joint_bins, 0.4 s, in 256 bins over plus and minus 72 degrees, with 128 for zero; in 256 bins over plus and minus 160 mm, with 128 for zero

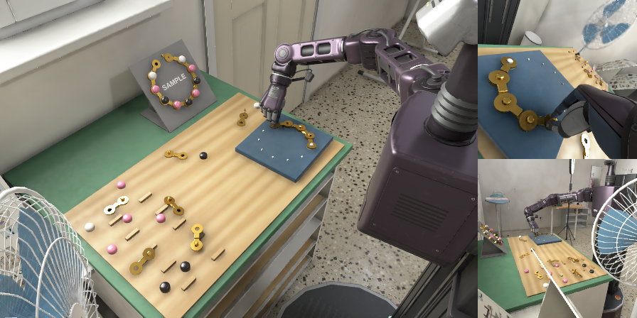R joints 71 61 -91 66 128 -73 -101, 461 -335 38, -1 0 -100, -4 100 0, 0, tips 14 29 104, 14 46 105, 5 38 53, -9 36 47, -18 35 43. Torso joints 582. Base. Camera 104 498 793, 35 -61 -71, -87 -50 0

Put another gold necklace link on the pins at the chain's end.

131 131 129 133 127 127 133 24 127 117 130 127 137 130 128 128 128 128 128 128 128 128 128 128 128 128 128
